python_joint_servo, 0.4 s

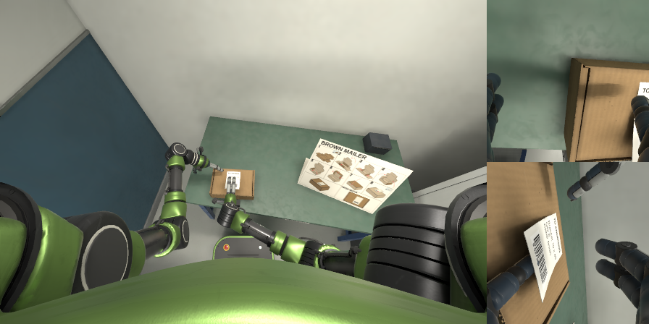R joints -61 -7 88 -28 -67 71, 423 60 123, 94 -2 -34, 34 -5 94, 57, tips 0 -38 145, 12 35 146, -12 36 146. L joints 10 6 82 48 -94 75, 511 194 106, 10 -15 -98, -6 -99 14, 126, tips 0 75 146, 12 -74 147, -12 -74 147. Torso joints 814. Base. Head 0 62. Camera 97 1 981, 47 0 -88, 0 -100 0
right.servo_j([-1.064, -0.129, 1.537, -0.485, -1.163, 1.246])
right.gripper.move(0.057)
right.move_thumb(0.000, -0.038, 0.145)
right.move_index(0.012, 0.035, 0.146)
right.move_middle(-0.012, 0.036, 0.146)
left.servo_j([0.181, 0.106, 1.426, 0.839, -1.640, 1.314])
left.gripper.move(0.126)
left.move_thumb(0.000, 0.075, 0.146)
left.move_index(0.012, -0.074, 0.147)
left.move_middle(-0.012, -0.074, 0.147)
torso.move(0.814)
base.move(0.000, 0.000, 0.000)
head.move(0.001, 1.082)

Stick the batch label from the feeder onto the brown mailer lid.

right.servo_j([-1.062, -0.129, 1.536, -0.483, -1.161, 1.244])
right.move_thumb(0.000, -0.038, 0.146)
right.move_index(0.012, 0.036, 0.146)
left.servo_j([0.153, 0.130, 1.329, 0.919, -1.619, 1.309])
left.move_index(0.012, -0.073, 0.147)
